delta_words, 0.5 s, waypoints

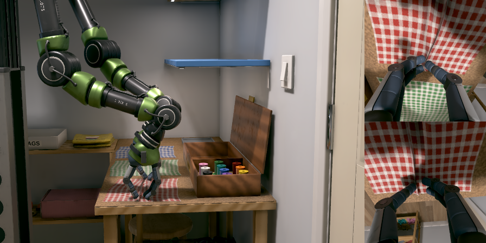R -112 393 1292, 1 100 0, 100 -1 6, 15, tips 0 -27 145, 12 2 146, -12 8 147. L -120 391 1500, 0 100 0, -100 0 -6, 0, tips 0 8 147, 12 -8 148, -12 -8 148. Base. Camera 410, 0 14 99, 100 1 0

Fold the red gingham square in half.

R left 1 down 4 near 1 cw 1 close 15t500528489i500479490m500478490 L left 2 down 3 away 1 tipaway 0t500471481i500524487m500524487 B500499500
